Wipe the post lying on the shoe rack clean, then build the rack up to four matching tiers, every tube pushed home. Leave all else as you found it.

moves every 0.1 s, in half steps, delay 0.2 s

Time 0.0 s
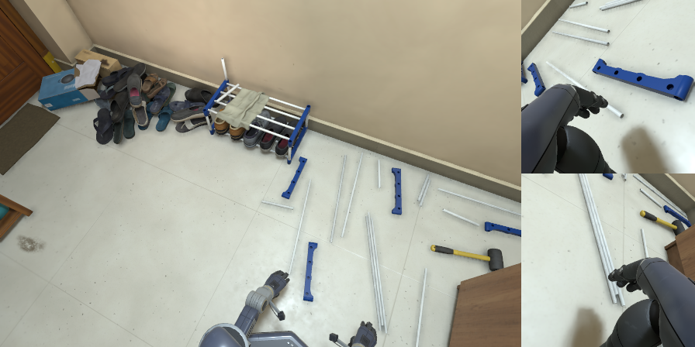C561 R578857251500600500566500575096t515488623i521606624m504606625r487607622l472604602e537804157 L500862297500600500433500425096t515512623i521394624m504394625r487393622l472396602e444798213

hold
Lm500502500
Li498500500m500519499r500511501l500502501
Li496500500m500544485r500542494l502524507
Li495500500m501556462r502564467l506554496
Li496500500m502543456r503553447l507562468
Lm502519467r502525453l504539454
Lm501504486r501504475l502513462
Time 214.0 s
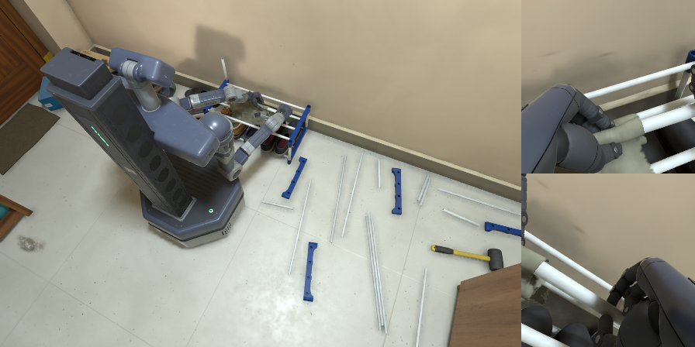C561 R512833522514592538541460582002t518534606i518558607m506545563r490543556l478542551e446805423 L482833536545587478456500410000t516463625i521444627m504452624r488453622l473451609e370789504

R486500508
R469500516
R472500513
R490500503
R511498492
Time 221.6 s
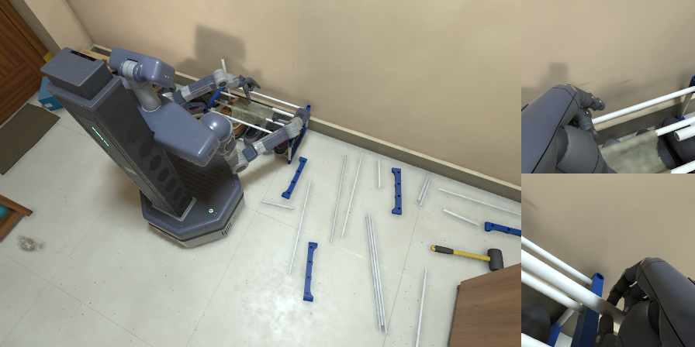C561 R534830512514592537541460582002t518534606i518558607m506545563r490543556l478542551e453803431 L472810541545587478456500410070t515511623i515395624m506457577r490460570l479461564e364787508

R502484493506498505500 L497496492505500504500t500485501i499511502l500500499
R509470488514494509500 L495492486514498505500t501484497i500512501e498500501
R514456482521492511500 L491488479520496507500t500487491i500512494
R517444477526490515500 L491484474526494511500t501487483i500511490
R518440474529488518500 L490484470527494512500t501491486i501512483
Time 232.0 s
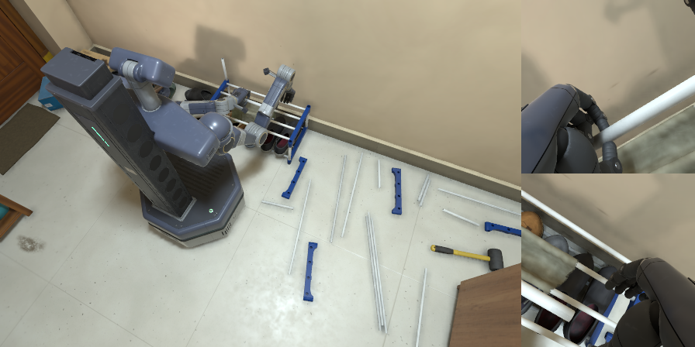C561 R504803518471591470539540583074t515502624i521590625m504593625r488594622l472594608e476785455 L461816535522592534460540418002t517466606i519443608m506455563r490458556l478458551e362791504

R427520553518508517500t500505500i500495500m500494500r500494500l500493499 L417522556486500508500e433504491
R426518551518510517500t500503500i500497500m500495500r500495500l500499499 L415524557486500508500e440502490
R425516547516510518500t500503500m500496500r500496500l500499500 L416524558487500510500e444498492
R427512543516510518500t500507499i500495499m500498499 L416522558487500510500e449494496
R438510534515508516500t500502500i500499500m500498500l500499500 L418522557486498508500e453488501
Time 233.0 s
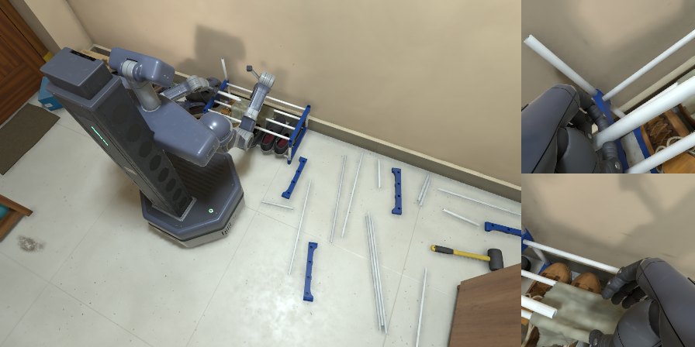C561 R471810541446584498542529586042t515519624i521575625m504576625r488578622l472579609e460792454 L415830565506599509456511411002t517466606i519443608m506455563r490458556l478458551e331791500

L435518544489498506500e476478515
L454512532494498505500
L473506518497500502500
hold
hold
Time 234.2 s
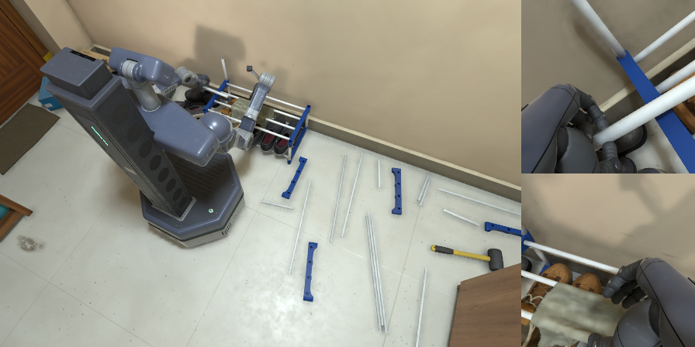C561 R472810540446584498542529586046t515516624i521577625m504577625r488578622l472579609e460792454 L397835577500600500456500410002t518466606i519443608m506455563r490457556l478458551e324785504

L506490495508498517500
L508488494513496523500
L510486493516496531500
L512484493518496534500
L512484493518496534500e535484533
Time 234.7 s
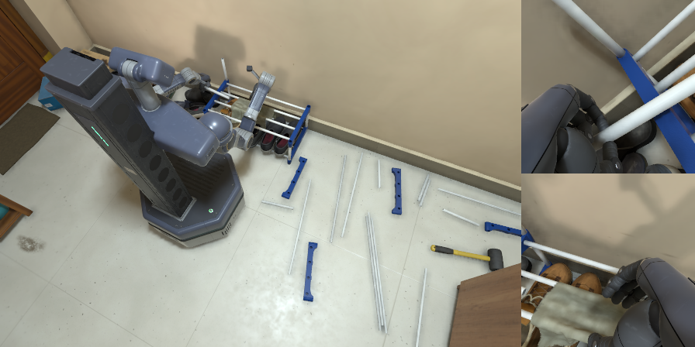C561 R472810541446584498542529586046t515516624i521577625m504577625r488578622l472579609e460792454 L398833576486599507458500409002t518466606i519443608m506455563r490457556l478458551e326784506

L516486491517498532500
L520488490515498534500
L526490488517500535500
L529490485518500534500
L529492485515500534500
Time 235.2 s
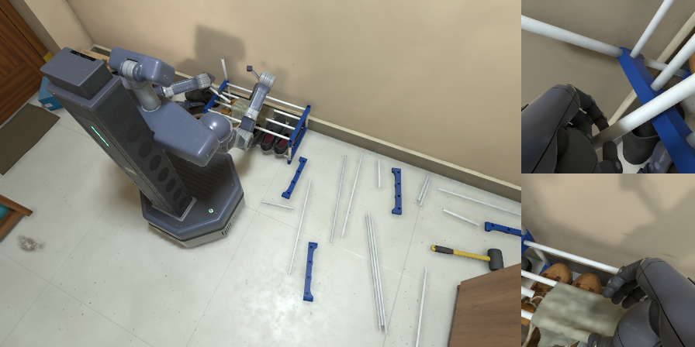C561 R472810540446584498542529586046t515516624i521577625m504577625r488578622l472579609e460792454 L401829575456587521460502409002t518466606i519443608m506455563r490457556l478458551e337781514

L528494487513500530500
L523502487509500518500
L519510488502500503500
L520518487494500489500
L523524487490500477500e497508492
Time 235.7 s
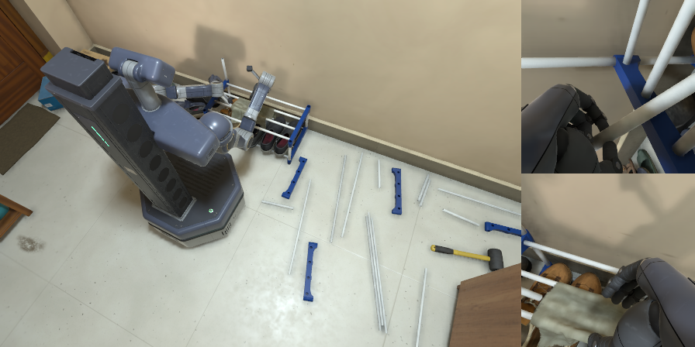C561 R472810540446584498542529586046t515516624i521577625m504577625r488578622l472579609e460792454 L407828572436571531459503409002t518466606i519443608m506455563r490457556l478458551e352779518

L528526487487500472500e491508492
L529524485485500471500e490512490
L529518485486500468500e488514487
L529512485486500468500e482514486
L523504487485500466500e479514486
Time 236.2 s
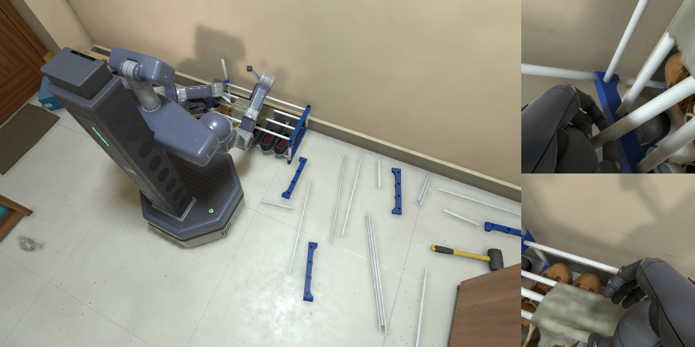C561 R472810540446584498542529586046t515516624i521577625m504577625r488578622l472579609e460792454 L415836568454586522460502408002t518466606i519443608m506455563r490457556l478458551e352781516

L517500490486500465500e472516483
L511496494495502466500
L506496495504504469500
L502494499513504470500
L499492498519504468500
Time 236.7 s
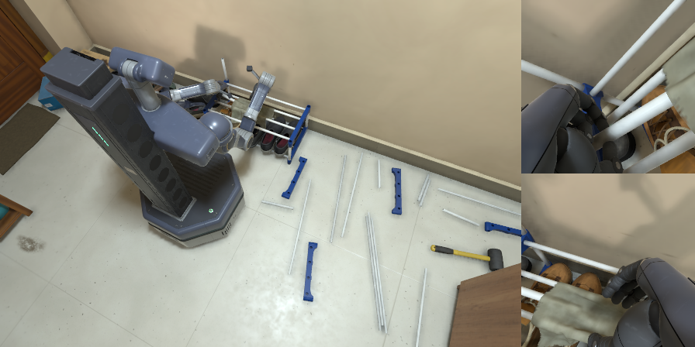C561 R472810540446584498542529586046t515516624i521577625m504577625r488578622l472579609e460792454 L422837565483598513460506409002t518466606i519443608m506455563r490457556l478458551e345786511

L497492500521504469500
L497492500523504470500
L499494498517502477500
L500494497512502483500e486514465
L499496498507502490500
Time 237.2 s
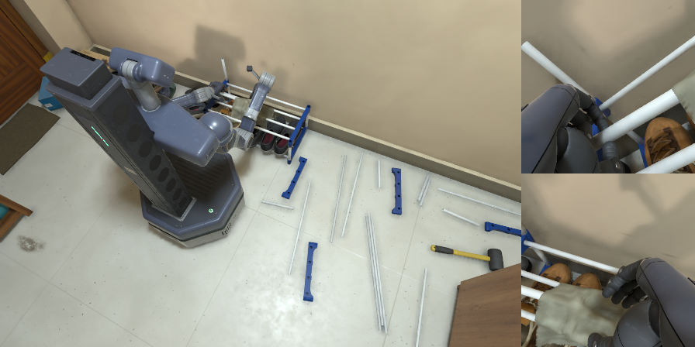C561 R472810540446584498542529586046t515516624i521577625m504577625r488578622l472579609e460792454 L423835565511595531462533414002t518466606i519443608m506455563r490457556l478458551e334794497

L500498500
hold
L500500500
hold
hold
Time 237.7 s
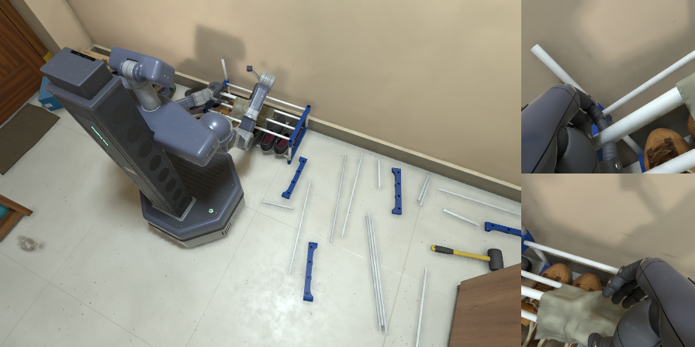C561 R472810540446584498542529586046t515516624i521577625m504577625r488578622l472579609e460792454 L423835565518592535463539415002t518466606i519443608m506455563r490457556l478458551e333796492

L497498500
L496500501
L498500501
hold
hold
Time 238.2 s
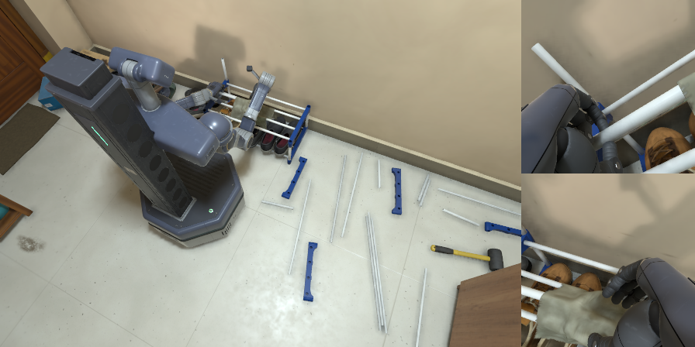C561 R472810540446584498542529586046t515516624i521577625m504577625r488578622l472579609e460792454 L422835566517592535463539415002t518466606i519443608m506455563r490457556l478458551e332796491

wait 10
R485504506506500498500
R464510515514500495500
R439518526521500491500
R424526532527500489500
R423532534529500488500
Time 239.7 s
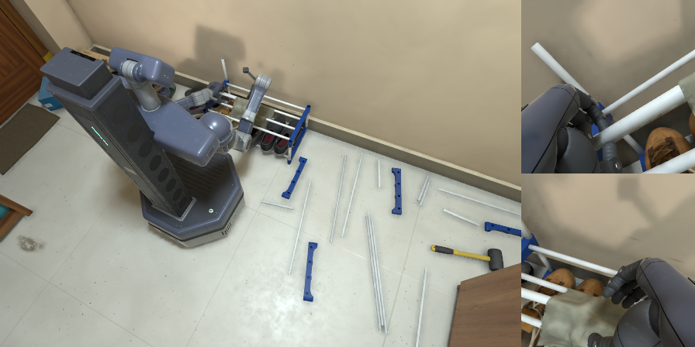C561 R466812543448585504542522588046t515516624i521577625m504577625r488578622l472579609e458793452 L423835566517592534463539415002t518466606i519443608m506455563r490457556l478458551e332796492

R435534530524502489500
R459540519515502494500
R480544507509500498500
R492546503
R498544501
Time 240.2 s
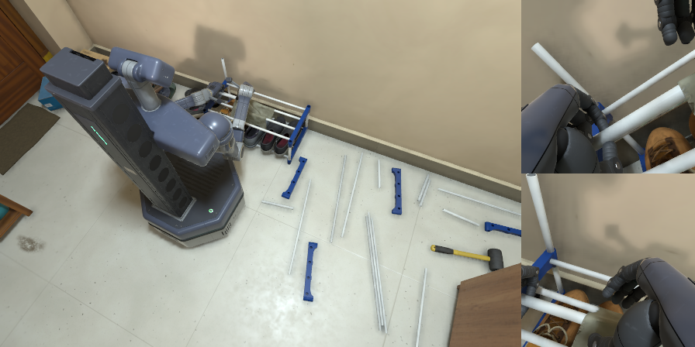C561 R450822551456587521543500590046t515516624i521577625m504577625r488578622l472579609e450799443 L423835566517592534463539415002t518466606i519443608m506455563r490457556l478458551e332796492

R502532499
R502520499
R502510499
hold
hold
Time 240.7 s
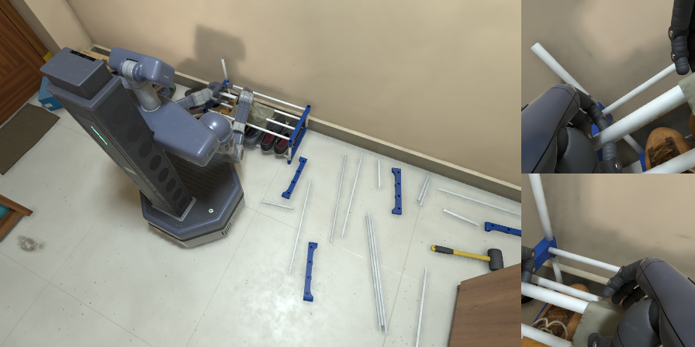C561 R450831552455587522543499590046t515516624i521577625m504577625r488578622l472579609e449800440 L423835566517592534463539415002t518466606i519443608m506455563r490457556l478458551e332796492

Rt500504500i500497500m500496500r500496500l500496500
Rt500505500i500496500r500495500l500495500
Rm500495500r500495500l500495500
Rt500504500i500496500m500496500r500495500l500495500
Rt500503500i500496500m500496500r500495500l500495500
Rt500503500m500496500r500495500l500495500
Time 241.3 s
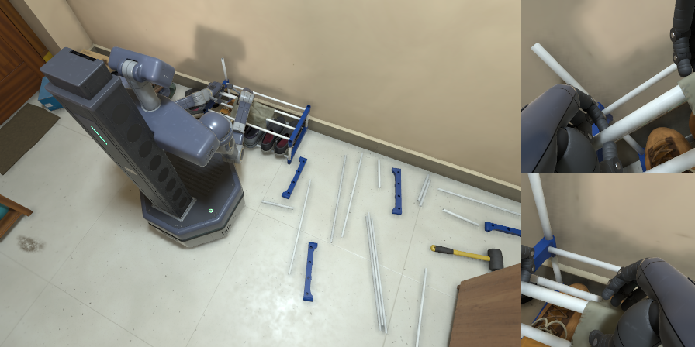C561 R450831551455587522543499590038t515520624i521574625m504573625r488573622l472575609e449800440 L423835566517592534463539415002t518466606i519443608m506455563r490457556l478458551e332796492

Rt500503500i500497500m500496500r500495500l500495500
Rt500503500i500497500m500496500r500495500l500495500
Rt500503500i500497500m500496500r500495500l500495500
Rt500504500i500497500m500496500r500495500l500495500
Ri500497500m500496500r500494500l501495500
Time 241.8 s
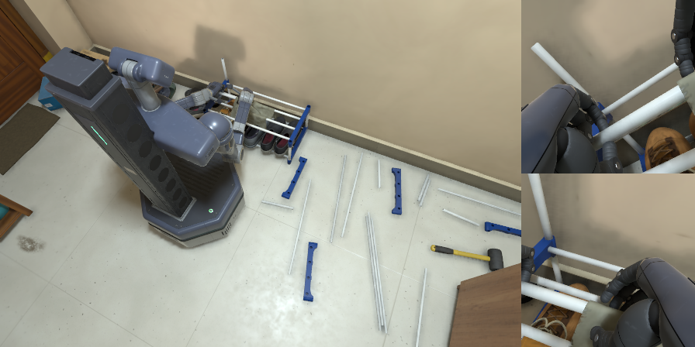C561 R450831551455587522543499590028t515524624i521569625m504567625r488566622l472567609e449800440 L423835566517592534463539415002t518466606i519443608m506455563r490457556l478458551e332796492

Rt500504500i500497500m500496500r500494500l501495500
Rt499504500i500497500m500496500r500494500l500495500
Rt499504500i500497500m500495500r500494500l500495500
Rt500504500i500497500m500495500r500494500l500495500
Rt500505500i501497500m500495500r500493499l500495500
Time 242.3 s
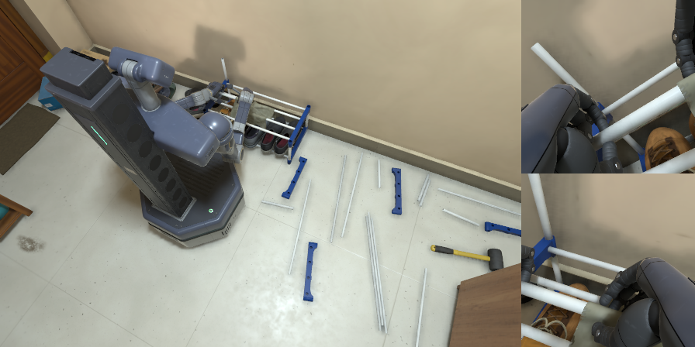C561 R450831551455587522543499590018t515529624i521564625m504561625r488558622l473560609e449800440 L423835566517592534463539415002t518466606i519443608m506455563r490457556l478458551e332796492

Rt500507500i501497501m500494500r500493499l500494500
Rt500502499i500496500m500494499r500493499l500494500
Ri500495500m500493499l501495500
Ri500494500m501497499
Ri500495500
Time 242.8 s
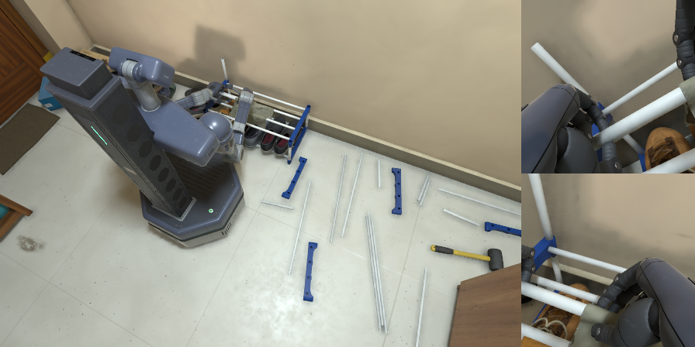C561 R450831551455587522543499590016t515527626i521560626m503557627r487552623l472552610e449800440 L423835566517592534463539415002t517466606i519443608m506455563r490457556l478458551e332796492

Ri500494500
Ri500492499m500499499
Ri500492498
Rt500509499i499494498m500498499
Rt501514497i499492497m500497499r501498499
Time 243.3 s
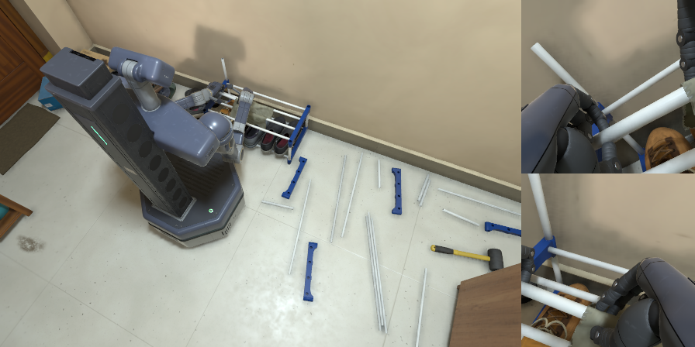C561 R450831551455587522543499590016t515524625i522556627m504554626r487549623l473549610e449800440 L423835566517592534463539415002t517466606i519443608m506455563r490457556l478458551e332796492

Rt501520496i498490497m500496499
Rt501521495i499489496m500495498
Rt501521495i499488496
Rt501521495
Ri498487496
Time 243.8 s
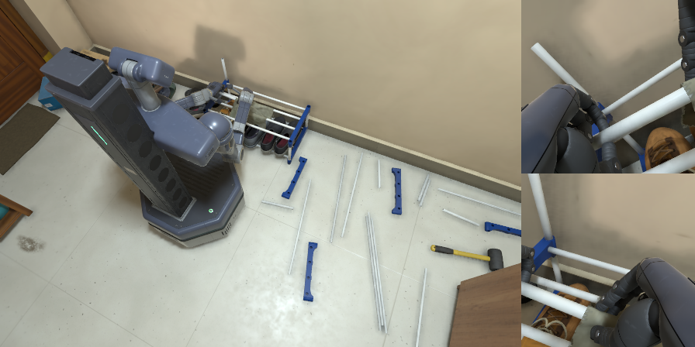C561 R450831551455587522543499590014t515525625i521555627m504554626r487549623l473549610e449800440 L423835566518592534463539415002t517466606i519443608m506455563r490457556l478458551e332796492

hold
Rm501494498
Rt501522494
Ri499488496 L496498501
R497500500 L486498505
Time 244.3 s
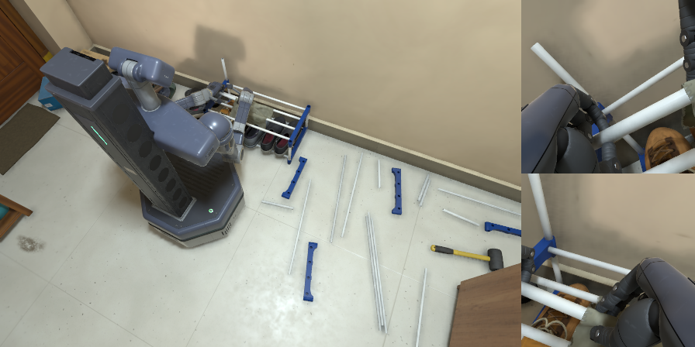C561 R450831551455587522543499590014t515525626i521554627m504553626r487549623l473549610e449800440 L423835566518592534463539415002t517466606i519443607m506455563r490457556l478458551e332796492

R496500501t501523494m500494497 L477498510
R496498501 L474498512
R497498502r501497498 L476498511
R497498502 L485498506
R497498500 L498498501
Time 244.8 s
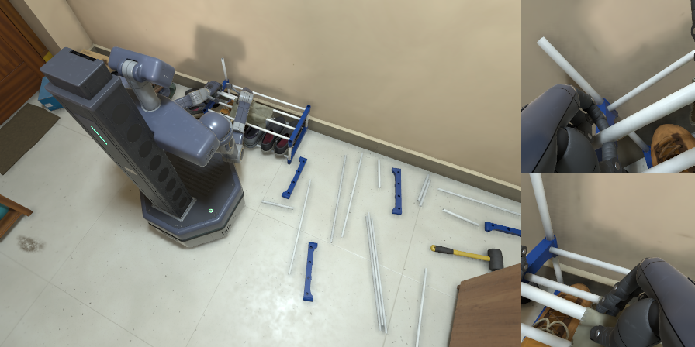C561 R449831552455587522543499590014t515525626i520554627m504553626r487549622l473549610e449800440 L419835568518592535463539415002t517466606i519443607m506455563r490457556l478458551e330796491

R496498501 L518498491
Rr500499499 L529498485
R494498502
R494498502r500498499 L499498498t504482491
R494500502 L476498511e483494500
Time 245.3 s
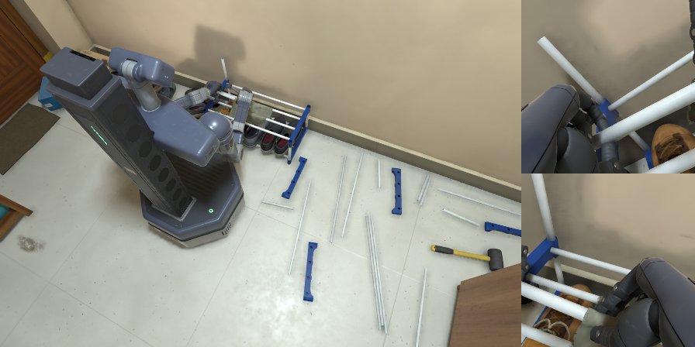C561 R448831552455587522543499590014t514524626i520554627m504553626r488549622l473549610e449800441 L420835567517592534463539415002t517466606i519443607m506455563r490457556l478458551e331796491

R496500501 L465498517e476492501
R498500501 L474498512e483494500
R498498501t501523494i500487495 L492498503e497498502
L517498492e512502503
R496498501 L528498487e520506503
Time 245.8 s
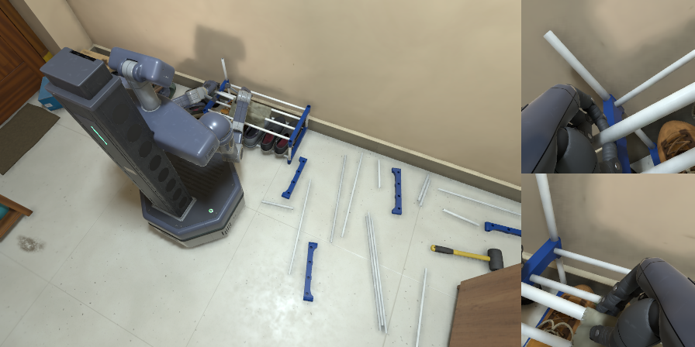C561 R447831553455587522543499590014t515525626i520554627m504553626r487548622l473549610e449800441 L415835569518592535463539415002t517466606i519443607m506455563r490457556l478458551e328795490

R494498502 L519498488e512504503
R492498503 L500500497
L476498511
R496500501 L463498518
L472498513
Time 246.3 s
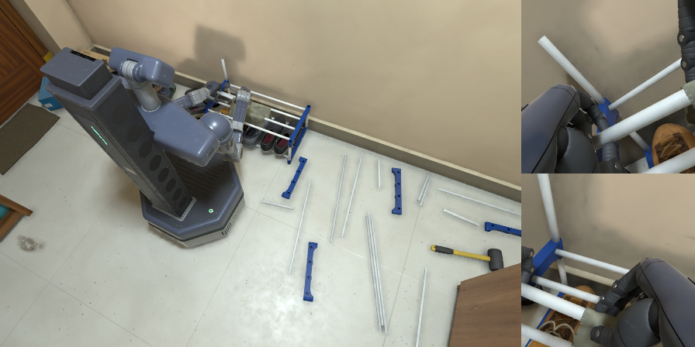C561 R446831553455587522543499590014t514525626i522554627m504553626r487550622l473549610e449800442 L418835568518592534463539415002t517466606i519443607m506455563r490457556l478458551e330796491

R497498500 L494498502
R497498500 L518498491
R497498502 L529498485
R494498502 Lt505481489
L499498498
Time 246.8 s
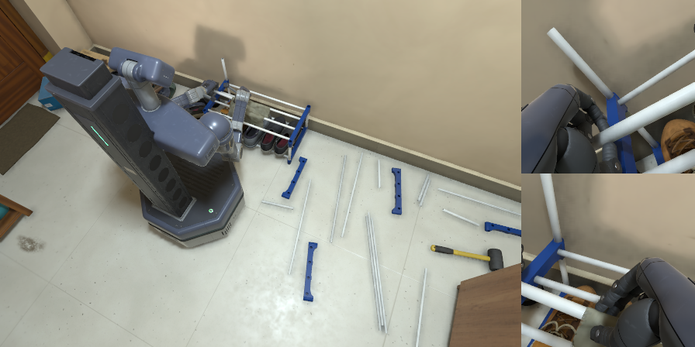C561 R445831554455587522543499590014t515525626i522554627m504553626r487549622l473549610e448800442 L415835570517592535463539415002t517466606i519443607m506455563r490457556l478458551e328795490

R494500502 L476498511e484492502
R496500501 L463498518e477488503
R496500501 L472498513e484492502
R497500500t501521495i498487496 L494498502e497498502
R496500501t501522494 L518498491e512504503
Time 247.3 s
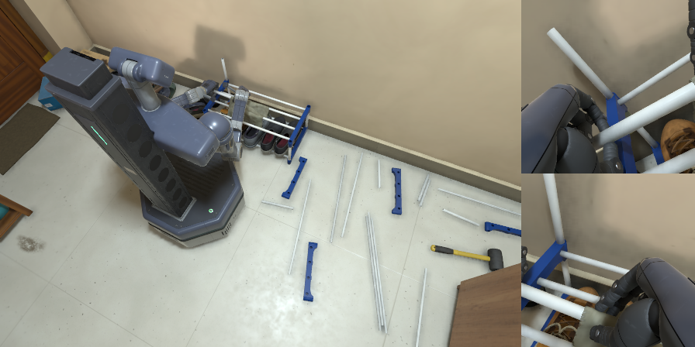C561 R444831555455587522543499590014t516525626i522555627m504553626r487549622l473549610e448800442 L413835570518592535463539416002t518467606i519444607m506455563r490457556l478458551e326795490

Rt501520495 L529496485
R494498502t501521494 L520498490
R494498502t501522494 L502498499
R494498502i499487495 L476498511
Rt501523494 L464498515
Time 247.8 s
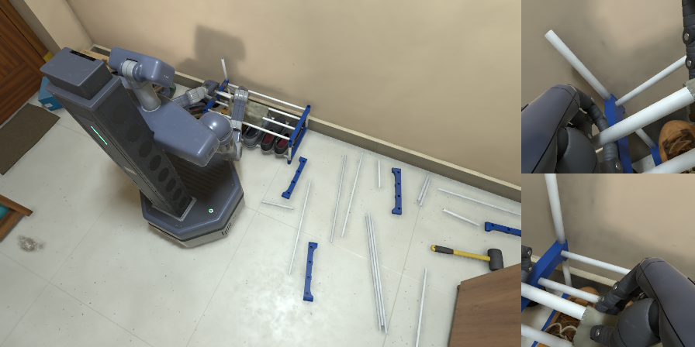C561 R443831555455587522543499590014t515525626i521554627m504553626r487550622l473549610e448800443 L415835569517592534463539416002t518467606i519444607m506455563r490457556l478458551e328795490

L476498511
L492498503i504518489
hold
hold
L500498500
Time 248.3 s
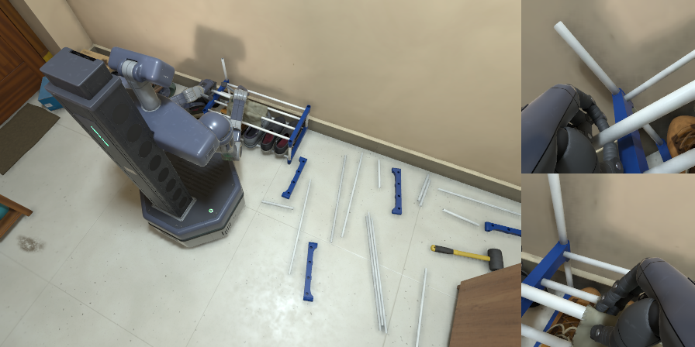C561 R442831555455587522543499590014t515526626i521555627m504554627r487548621l473549610e448799443 L410835572518592534463539416002t518467606i519444606m506455563r490457556l478458551e325794490

R497500500
L498498501
R496498501 L506498498
R496498501 L522498489
R496498501 L526498485
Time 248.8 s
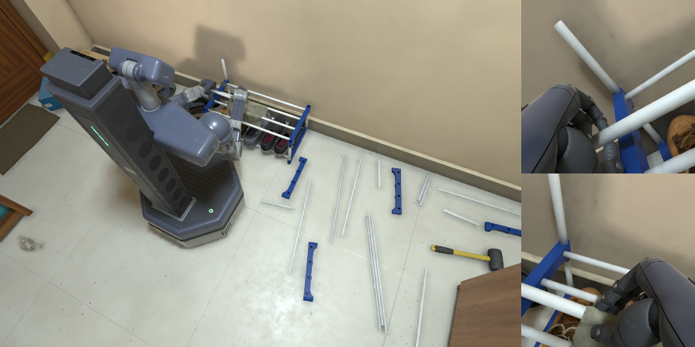C561 R442831555455587522543499590014t515526626i521556627m504554627r488547621l473549610e448799443 L410835572518592534463539415001t519466606i519445606m506455563r490457556l478458551e324794490

L519498488
Rt502521495i499487496 L496498501
Rt501523494i499486495 L474498512e481490504
L471498515t502480488i503515490
L483498508t501480487i503514491
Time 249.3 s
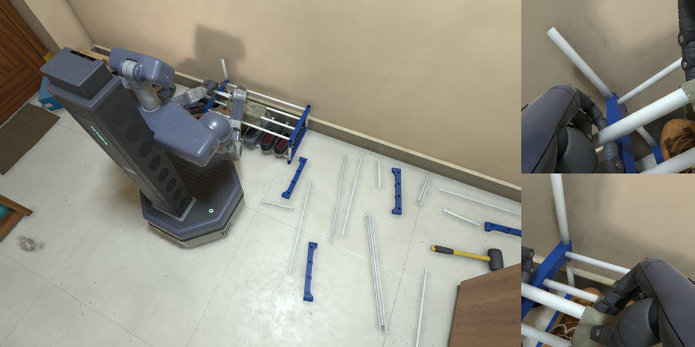C561 R441831556455587522543499590014t515525626i521555627m504553626r487550622l473549610e448799443 L413835570517592534463539415000t519465606i519448606m506455561r490457556l478458551e327795489

L505498496
Rt502514496i499489496 L528496487t500479487i503515490
L531496484t501479486i504515488
L517498490t500481488i503512490
L496498501t500487493i502508494m500501504
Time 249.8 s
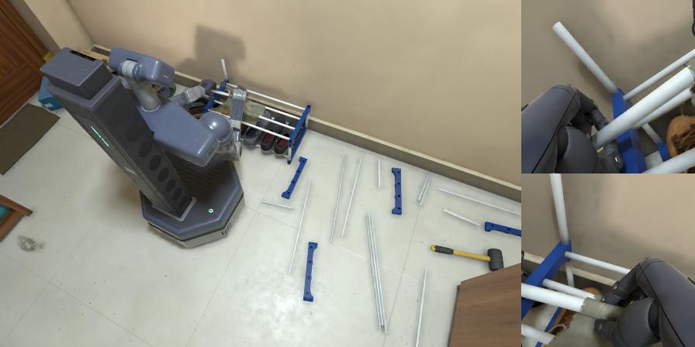C561 R441831556455587522543499590000t515535624i521552626m504547623r488547621l473549610e447799443 L412835571517592535463539415000t520461606i520452606m506454560r490457556l478458551e326795490

L474498512m500501505r500501501l500501501
L468498514t500486492i502509493r500501502
Ll501501502
Lt500487492i502508494m500501504
L500498500r500500501
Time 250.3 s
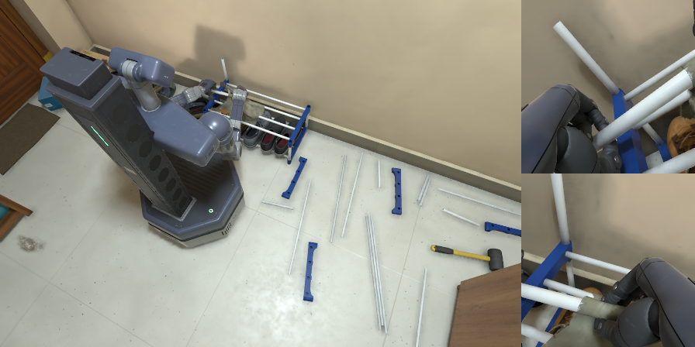C561 R441831556455587522543499590000t516536624i521553626m504548624r488547621l473549610e447799443 L410835572517592535463539415000t519461608i520451607m506455562r490458557l478459552e325795489

Lm500501504
hold
Rt500509497i500489496 Lt500488492m500501504
Rt500505499i500491497m500501501 Li502507494r500500501l500500501
Rt500504499i500492497
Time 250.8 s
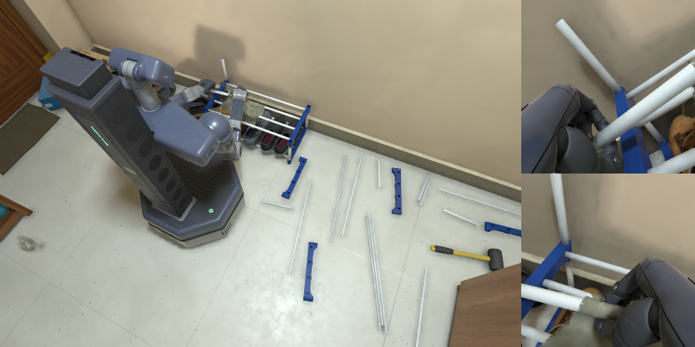C561 R441831556455587522543499590000t516536624i521553626m504548624r488547621l473549610e447799443 L409835572517592535463539415000t519461608i519451607m506455563r490458559l479460553e324794489

Rt500506499 Lt500487492i502508494
Ri498492497 Lt500485491i502509493
Rt501509498m500499500 Lr500500499
Rt501510497i498492497 Lt501487491l500500499
Rt501510497i499491497 Lt501488492i502508494
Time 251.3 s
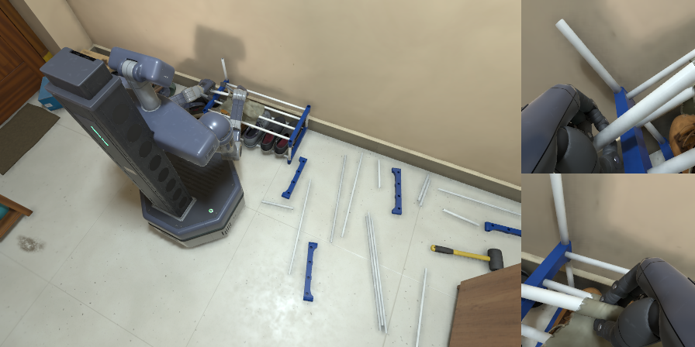C561 R441831556455587522543499590000t515535624i522551626m504549624r488547621l473549610e447799443 L409835572517592535463539415000t519461608i519451607m506455563r490458560l478460554e324794489

Rt501511496i500490496m500498499 Lt500488492
Rt500511496i500489496 Lr500500501l501500500
Rt500512496
hold
hold
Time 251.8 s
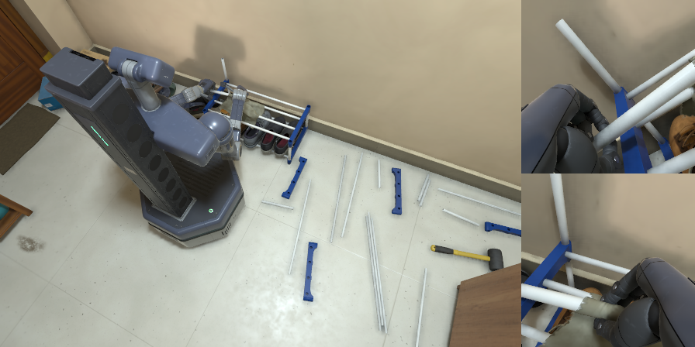C561 R441831556455587522543499590000t516536624i522551626m504548624r488547621l473549610e447799443 L409835572517592535463539415000t519461608i519451608m506455563r490458559l478460553e324794489

hold
hold
hold
hold
hold
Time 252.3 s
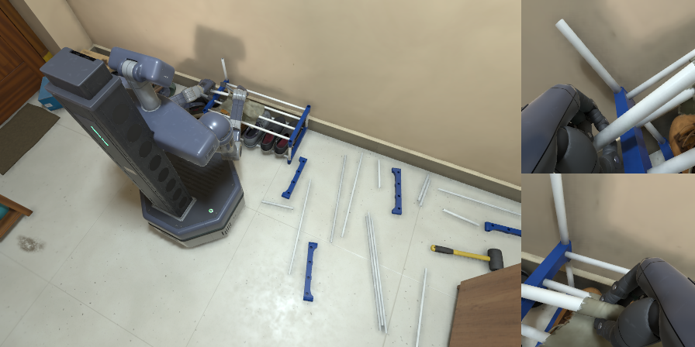C561 R441831556455587522543499590000t516536623i522552626m504548624r488547621l473549610e447799443 L409835572517592535463539415000t519461608i519451608m506455563r490458560l479460554e324794489

hold
hold
hold
hold
hold
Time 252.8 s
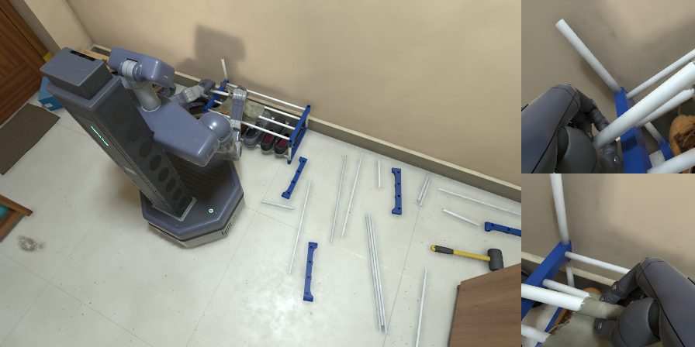C561 R441831556455587522543499590000t516536623i522552626m504548624r488547621l473549610e447799443 L409835572517592535463539415000t519461608i519451608m506455563r490458560l479460554e324794489

hold
hold
hold
hold
hold
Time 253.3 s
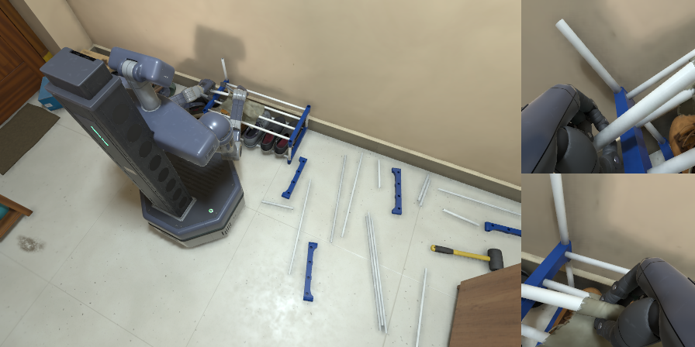C561 R441831556455587522543499590000t516536623i522552626m504548624r488547621l473549610e447799443 L409835572517592535463539415000t519461608i519451608m506455563r490458560l479460554e324794489

hold
hold
hold
hold
hold
